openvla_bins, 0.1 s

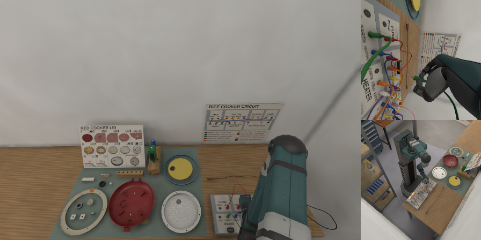R 361 420 832, 71 29 64, -32 -68 66, 0, tips 18 35 107, 18 56 109, 7 45 64. Base. Camera 1015, 0 -75 -66

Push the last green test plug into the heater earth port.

127 138 135 127 129 125 0 128 128 128 128 128 128 128 128 128 128 128 128
